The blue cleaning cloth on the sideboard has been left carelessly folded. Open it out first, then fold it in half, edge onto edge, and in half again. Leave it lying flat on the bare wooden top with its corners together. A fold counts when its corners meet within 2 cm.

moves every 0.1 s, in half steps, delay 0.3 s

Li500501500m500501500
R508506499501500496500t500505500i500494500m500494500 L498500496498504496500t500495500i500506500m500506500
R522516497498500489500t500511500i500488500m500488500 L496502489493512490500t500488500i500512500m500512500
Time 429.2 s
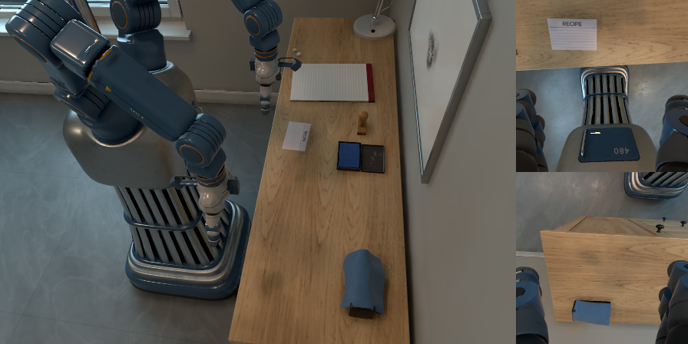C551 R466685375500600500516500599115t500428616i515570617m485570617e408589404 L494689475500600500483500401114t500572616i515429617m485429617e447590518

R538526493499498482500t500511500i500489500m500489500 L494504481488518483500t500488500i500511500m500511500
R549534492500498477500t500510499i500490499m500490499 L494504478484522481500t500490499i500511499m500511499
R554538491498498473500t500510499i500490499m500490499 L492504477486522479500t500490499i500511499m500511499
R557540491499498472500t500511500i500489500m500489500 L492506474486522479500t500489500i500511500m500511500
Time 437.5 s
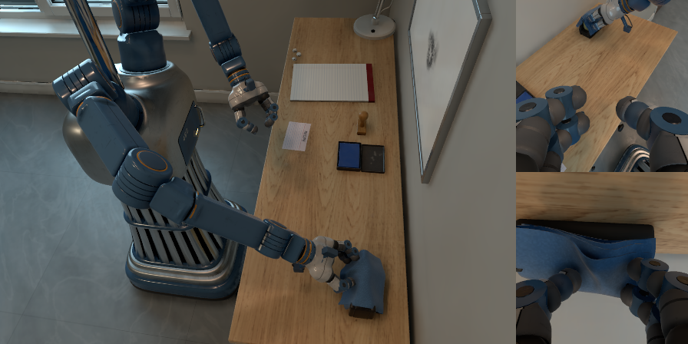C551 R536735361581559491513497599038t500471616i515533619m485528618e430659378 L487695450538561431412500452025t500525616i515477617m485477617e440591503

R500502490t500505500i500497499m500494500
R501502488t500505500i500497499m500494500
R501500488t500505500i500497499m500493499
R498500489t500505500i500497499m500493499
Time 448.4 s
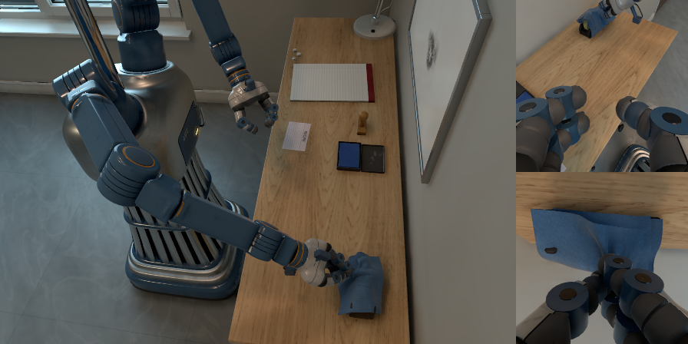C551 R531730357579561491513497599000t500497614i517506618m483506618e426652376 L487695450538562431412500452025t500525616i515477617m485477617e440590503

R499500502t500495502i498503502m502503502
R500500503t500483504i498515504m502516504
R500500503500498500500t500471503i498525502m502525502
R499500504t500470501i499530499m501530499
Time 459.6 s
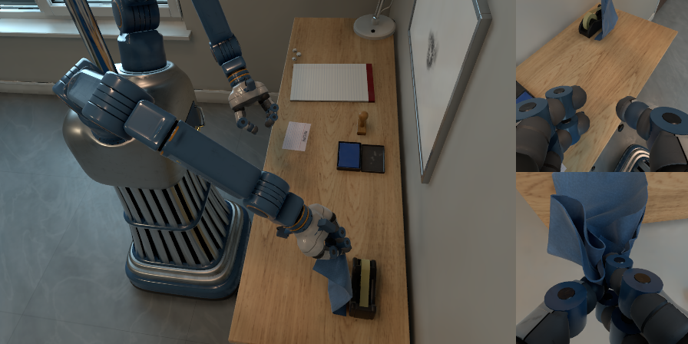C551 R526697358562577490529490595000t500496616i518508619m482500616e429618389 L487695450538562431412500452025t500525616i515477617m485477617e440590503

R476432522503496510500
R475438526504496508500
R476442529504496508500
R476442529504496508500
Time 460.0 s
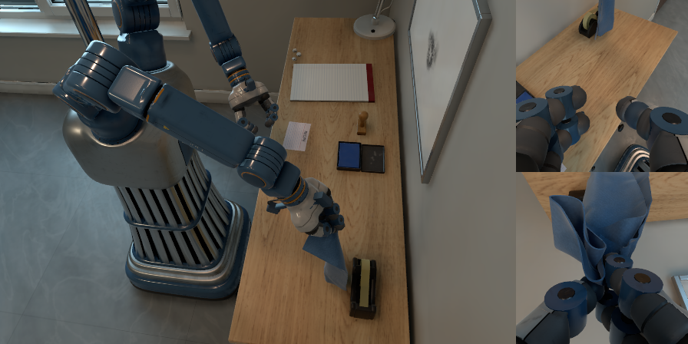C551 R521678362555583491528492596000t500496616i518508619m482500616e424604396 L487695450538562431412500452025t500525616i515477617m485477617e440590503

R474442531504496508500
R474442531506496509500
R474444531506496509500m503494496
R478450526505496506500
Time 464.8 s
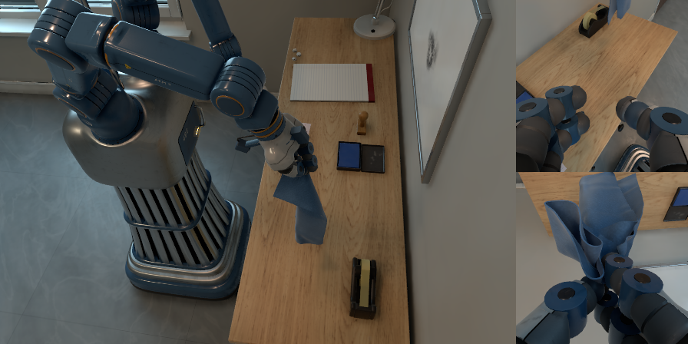C551 R510652375544590500523489597000t500496616i518507619m482499615e414592403 L487695450538562431412500452025t500525616i515477617m485477617e440590503

hold
hold
hold
hold
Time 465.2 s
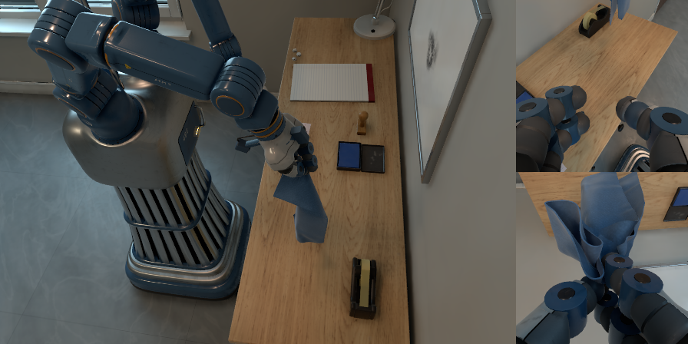C551 R510652375544590500523489597000t500496616i518507619m482499615e414592403 L487695450538562431412500452025t500525616i515477617m485477617e440590503

hold
hold
L512502481492506497500
L527504460484512495500
L539508445479514494500
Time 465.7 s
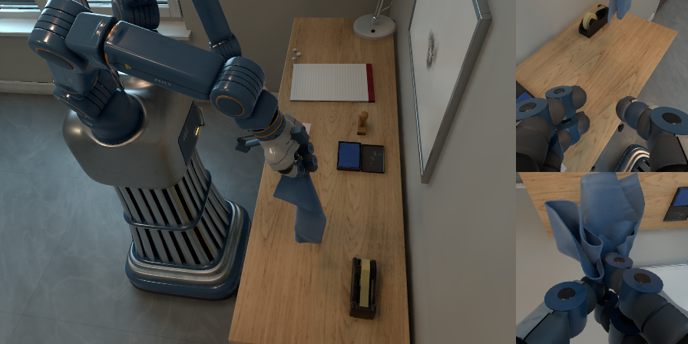C551 R510652375544590500523489597000t500496616i518507619m482499615e414592403 L487695450538562431412500452025t500525616i515477617m485477617e440590503

L545508434476518492500e551556479
L546506429474520491500e551564476
L545506431473520490500e550568480
L541508433474518491500e547572481
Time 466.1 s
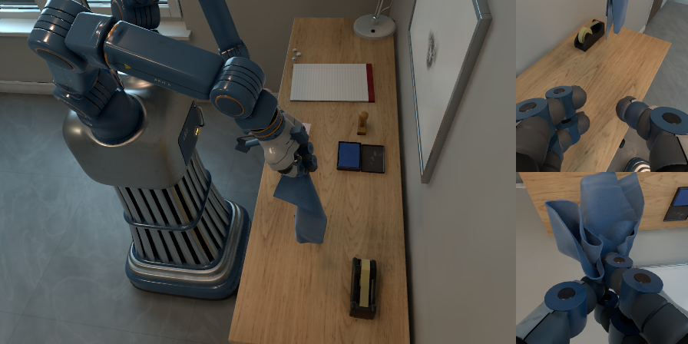C551 R510652376544590500523489597000t500496616i518507619m482499615e414592403 L494696440533551421408498460025t500525616i515477617m485477617e450600500

L535510437476516492500e540572480
L527512438478514493500e531568478
L517514440482512494500
L509512444485510494500
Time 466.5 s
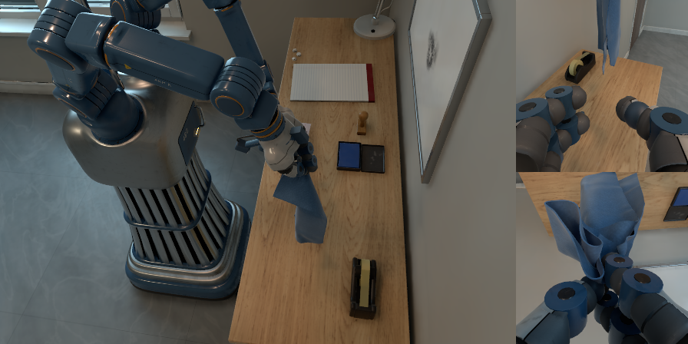C551 R510652375544590500523489597000t500496616i518507619m482499615e414592403 L502698427525535410404498473025t500525616i515477617m485477617e458611497

L507510455488508496500
L502506474491506498500
hold
L500498500500500500500
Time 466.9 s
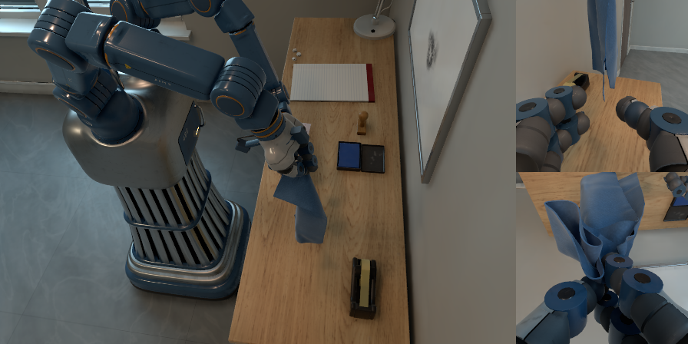C551 R510652375544590500523489597000t500496616i518507619m482499615e414592403 L507701413516519403401500483025t500525616i515477617m485477617e464627491

hold
hold
L502502484
L503506470
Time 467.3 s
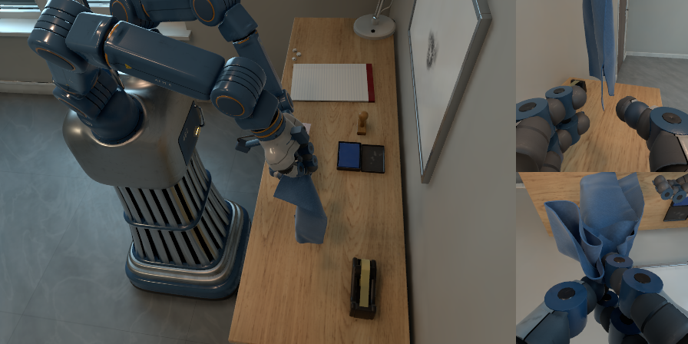C551 R510652376544590500523489597000t500496616i518507619m482499615e414592403 L507702411515517403401500485025t500525616i515477617m485477617e464629491

L502508464
L505506464
L505504464
L504504465
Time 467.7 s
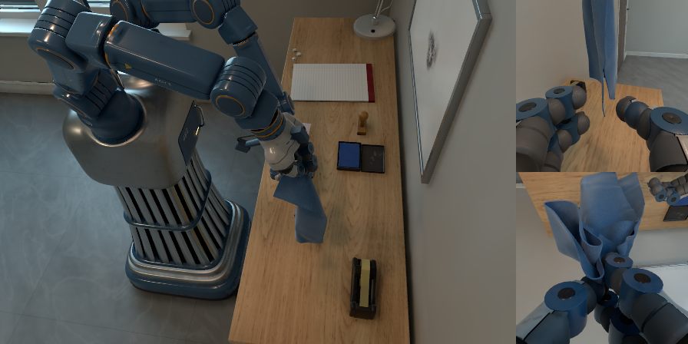C551 R510652375544590500523489597000t500496616i518507619m482499615e414592403 L508703406515517403401500485025t500525616i515477617m485477617e464632489

L503506467e491522478
L503504470
L502502481
hold
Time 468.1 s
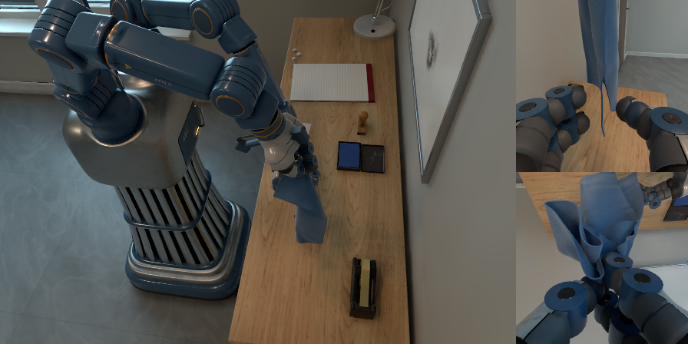C551 R510652376544590500523489597000t500496616i518507619m482499615e414592403 L509704399515517403401500485025t500525616i515477617m485477617e463636486

hold
hold
L498500499
hold
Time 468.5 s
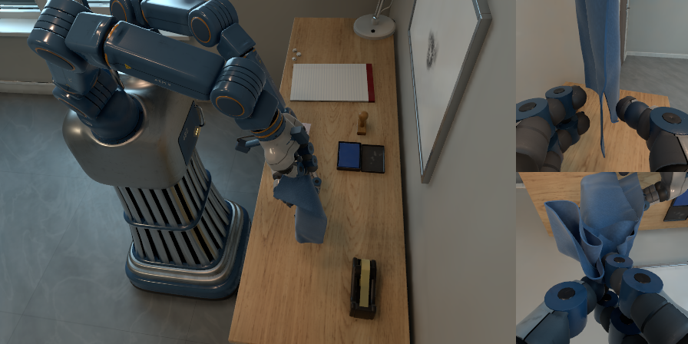C551 R510652375544590500523489597000t500496616i518507619m482499615e414592403 L509705395515517403401500485025t500525616i515477617m485477617e462639483

Lt500495500i500504500m500504500
hold
Lt500495500i500504500m500504500
Lt500495500i500504500m500504500
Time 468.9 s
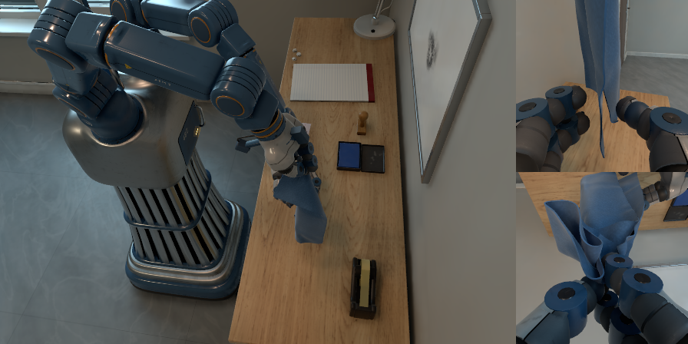C551 R510652375544590500523489597000t500496616i518507619m482499615e414592403 L509705395515517403401500485025t500525616i515477617m485477617e462639483

Lt500495500i500504500m500504500
Lt500495500i500504500m500504500
Lt500495500i500505500m500505500
Lt500494500i500505500m500505500
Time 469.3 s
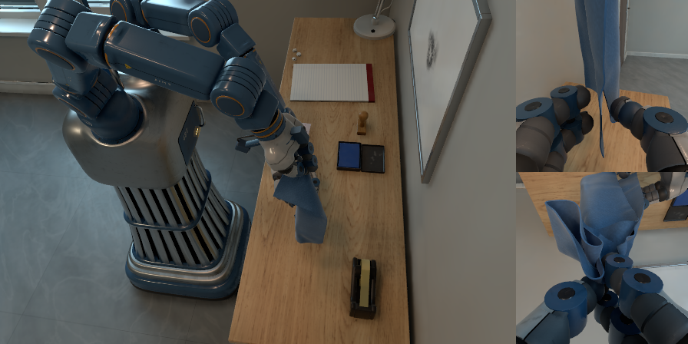C551 R510652375544590500523489597000t500496616i518507619m482499615e414592403 L509705395515517403401500485014t500518616i515481617m485481617e462639483

Lt500494500i500506503m500506503
Lt500494500i500506503m500506503
Li500508500m500508500
Lt500494500
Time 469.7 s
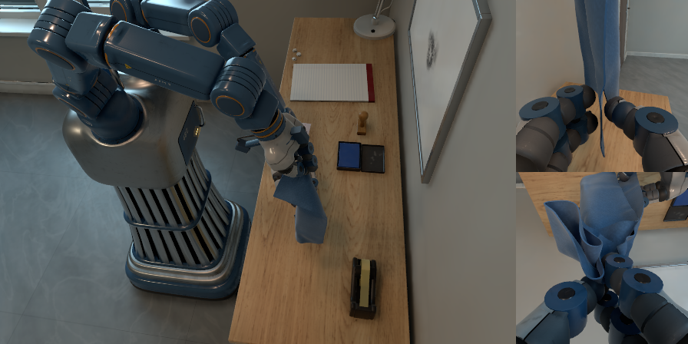C551 R510652375544590500523489597000t500496616i518507619m482499615e414592403 L509705395515517403401500485005t500513616i515485618m485485618e462639483

hold
Lt500496499i500504498m500504498
hold
hold
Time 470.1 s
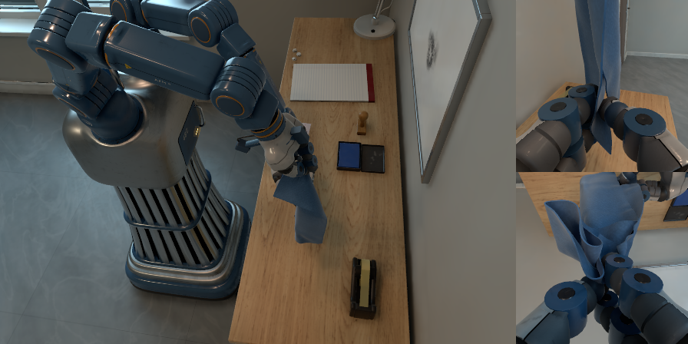C551 R510652375544590500523489597000t500496616i518507619m482499615e414592403 L509705395515517403401500485000t500507617i515491620m485491620e462639483

hold
Li500501500m500501500
Lt500493496i500503499m500503499
Lt500489493i500506497m500507497
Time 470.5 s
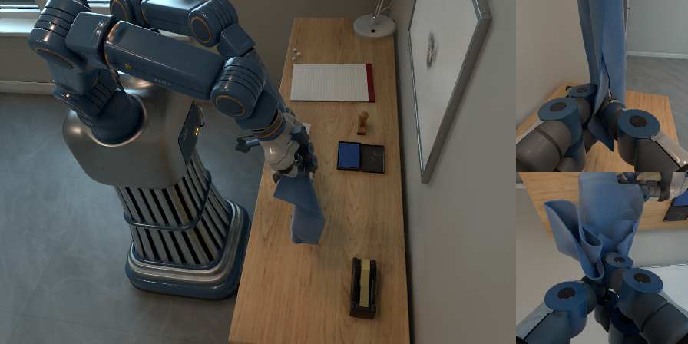C551 R510652375544590500523489597000t500496616i518507619m482499615e414592403 L509705395515517403401500485000t500507617i516491620m484491620e462639483

Lt500486491i499510495m500510495
hold
hold
hold
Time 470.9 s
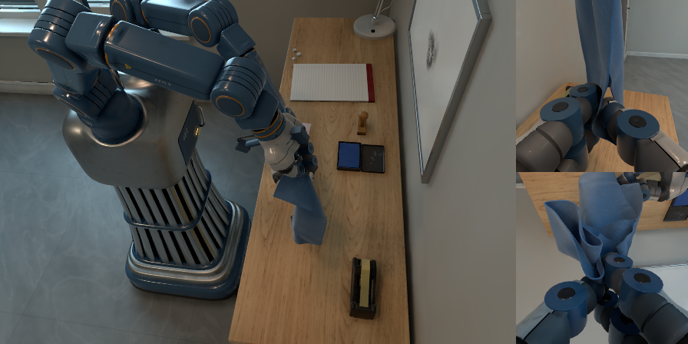C551 R510652375544590500523489597000t500496616i518507619m482499615e414592403 L509705395515517403401500485000t500505616i516491620m484491620e462639483

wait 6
R497502498502500501500 L499494504505496496500
R496504495502502501500 L499488512512490494500
R494506491504504501500 L497480518520484490500
R494508488504506501500 L494476521524482488500
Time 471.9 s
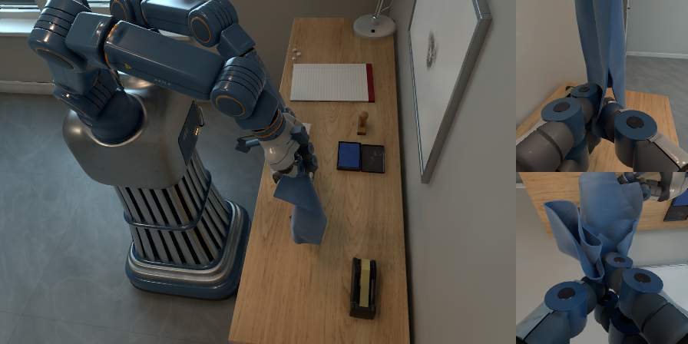C551 R510652375544590500523489597000t500496616i518507619m482499615e414592403 L509705395515518403401500485000t500504616i516492620m483492620e462637483

R495510486504506501500 L493476522527480488500m502509495
R495510486504506501500 L495476524527478488500
R494510488506506502500 L498476523527478488500
R494510488506506502500 L498476523528480486500e432450474
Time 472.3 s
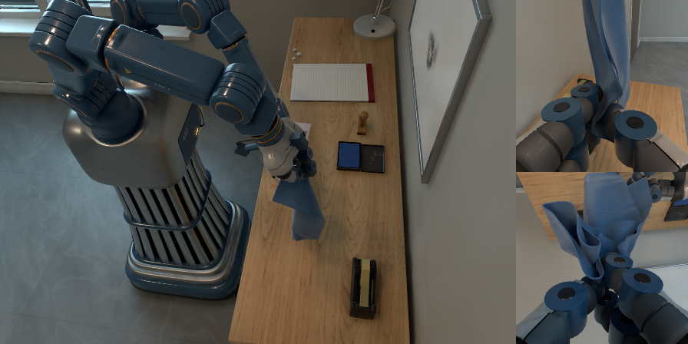C551 R509654373543590501526486596000t500496616i518507619m482499615e415593402 L509700399528530409404511474000t500504616i516492620m483492620e455623482

R494510488504506501500 L496476522528480486500t500489492
R494510488504506501500 L495472524528480489500
R493512492509508502500 L495460526531484496500
R494514498510508503500 L493450530533492503500
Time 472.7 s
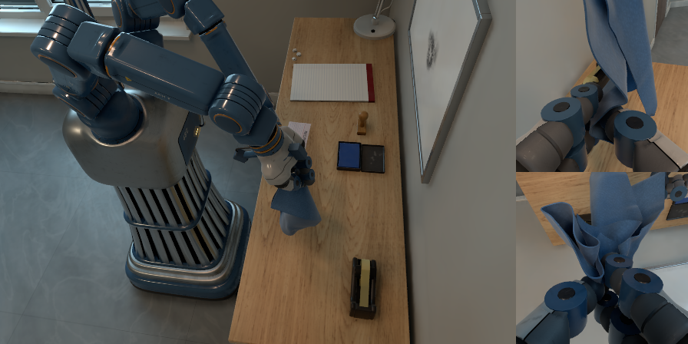C551 R508656370542591503530482594000t500496616i518507619m482499615e416595400 L508695404545544423411527463000t500504616i517492620m483491620e441612477

R495516504512510504500 L493444532534496508500
R495518506512510504500 L495440534536496509500
R494518505512510504500 L496438532536496509500
R492518504514510505500 L495440534536498509500
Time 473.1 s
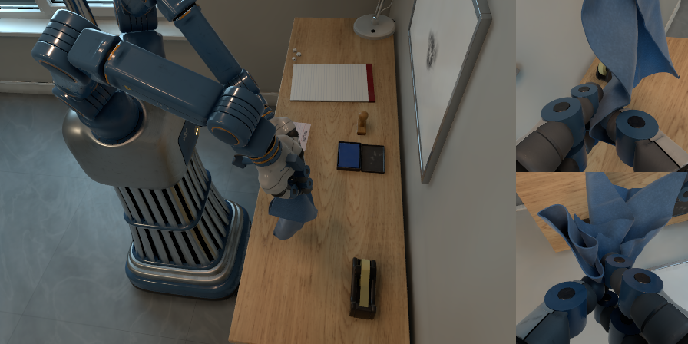C551 R507659369541591507536477590000t500496615i518507619m482499615e416596399 L506686410552560440415537463000t500504616i517492620m483491620e434601482

R493520510514512505500 L496442532532500514500
R494522518515512504500 L496442529527500518500
R494524528516514505500 L496444525521504526500
R493526535518516506500 L494446521516506532500
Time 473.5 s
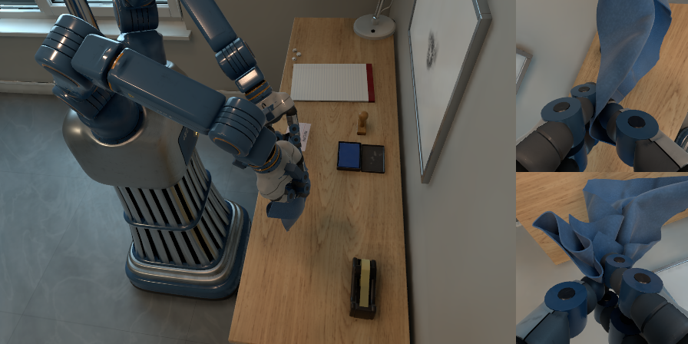C551 R506663370539591512543471585000t500496615i518507619m482499615e417597398 L505675416549575456413540470000t500504616i517492620m483492620e436594492

R494528538518516506500 L497448520513506535500
R494528538516516505500 L496450519512506534500
R496524529514512505500 L496460515510506527500
R496516522510508503500 L496472509507504520500
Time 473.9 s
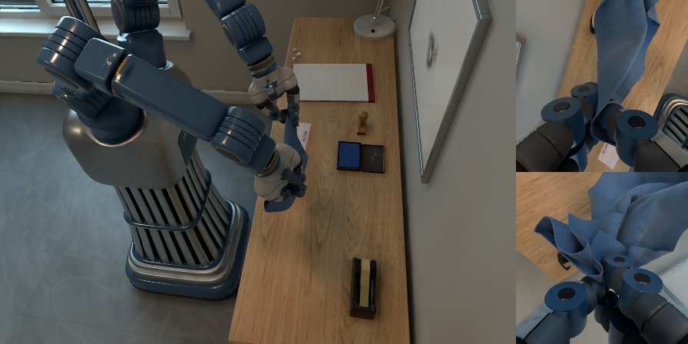C551 R504669377537591520555462574000t500496615i519507619m482499615e417598398 L505660422531590470405525479000t500504616i517492620m483492620e445595501

R497508510506504502500e505498506 L496486505504502511500
R498500503e504498508
L499498502
hold
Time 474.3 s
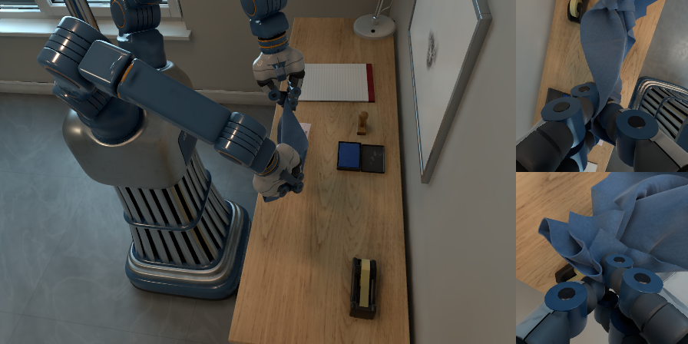C551 R504674382536590525562457566000t500496615i519507619m482499615e418598398 L504652425512596475402508484000t500504616i517492620m483492620e449599500

hold
hold
hold
hold
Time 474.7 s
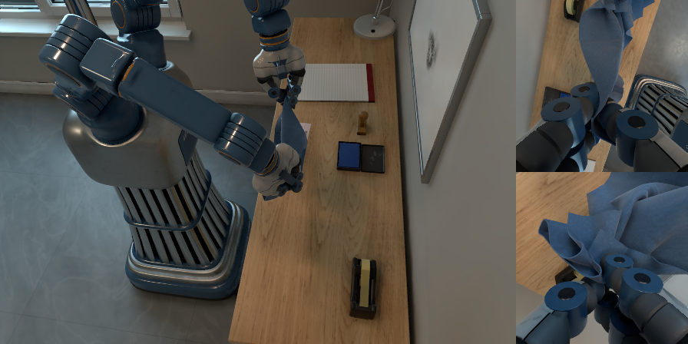C551 R503674383535590526562457566000t500496615i519507619m482499615e418598399 L504652425512596475402508484000t500504616i517492620m483492620e449600499

hold
hold
hold
hold
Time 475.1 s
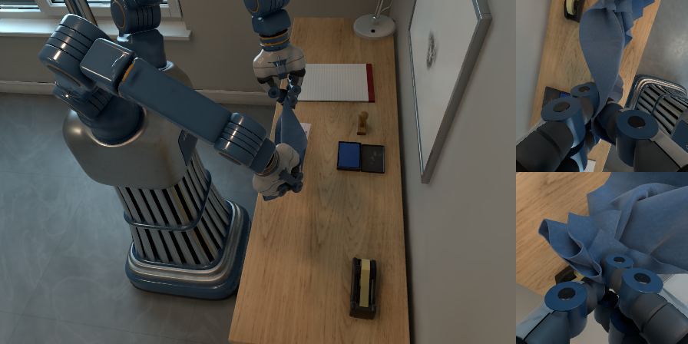C551 R503674383535590526562457566000t500496615i519507619m482499615e418598399 L504652425512596475402508484000t500504616i517492620m483492620e449600499

hold
hold
hold
hold
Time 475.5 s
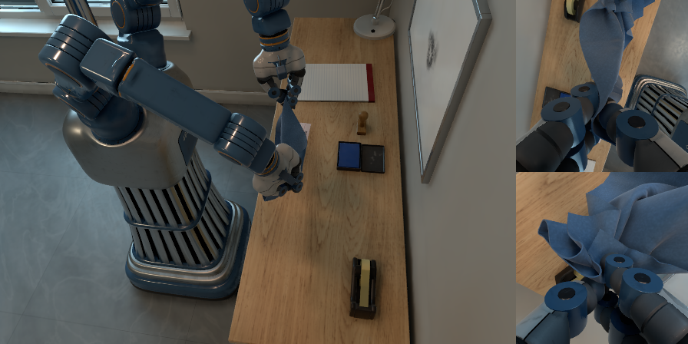C551 R503674383535590526562457566000t500496615i519507619m482499615e418598399 L504652425512596475402508484000t500504616i517492620m483492620e449600499

hold
R499500502500502500500m502495497
R501510506507506500500t500507495i497494497m502498499
R500520510514512501500t500495499i497503499m502509502
R496526509519516502500t500484501i497509498m502520503
R492526507522518501500t500481501i496516499m502523502
R490524497526520502500t500482501i497518498m502519502
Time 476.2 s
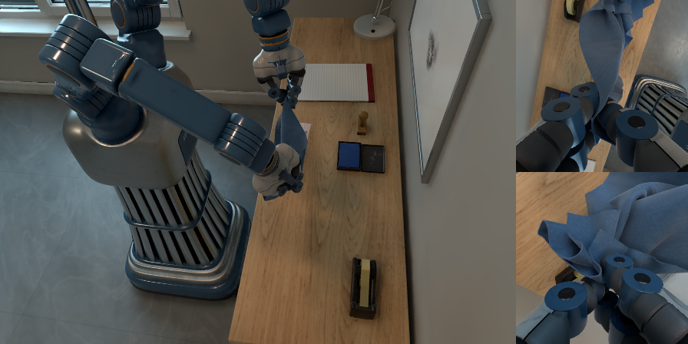C551 R504675383536589528564455562000t500496615i519507619m481499615e418599398 L504652425512596475402508484000t500504616i517492620m483492620e449600499

R486524492529520504500i499515501m502513501
R484522485529520504500i500508500
R482522484529520504500
R482522484528520506500t500499500
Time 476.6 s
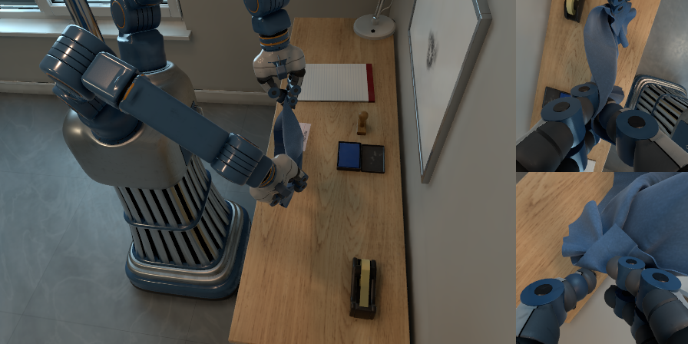C551 R502681384539584538573447543017t500479616i515518617m483518617e418602393 L504652425512596475402508484000t500504616i517492620m483492620e449600499

R482522487528520506500
R482522487529520504500
R482522487529520504500
R482522491528518509500
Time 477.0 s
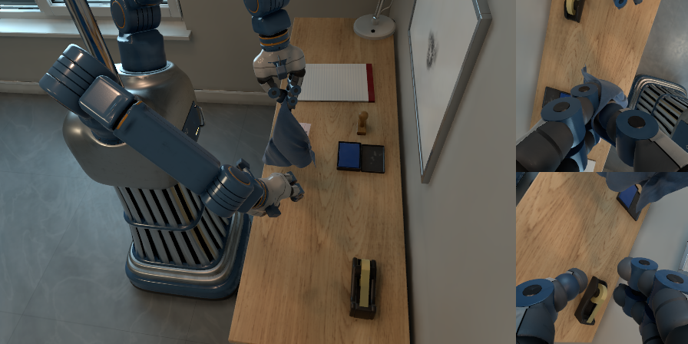C551 R498686380542576549580443519026t500475616i515524618m485523617e417608388 L504652425512596475402508484000t500504616i517492620m483492620e449600499

R483520492529516512500
R485518494530516513500
R485518496529514514500
R485518496529512514500
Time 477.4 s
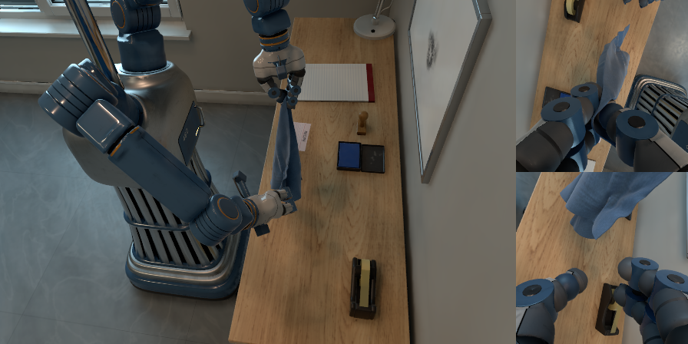C551 R495691378546567559584447495026t500475616i515524618m485523617e416614383 L504652425512596475402508484000t500504616i517492620m483492620e449600499

R485518496529512514500
R484518498528512516500
R486518499529512514500
R486518499531512516500
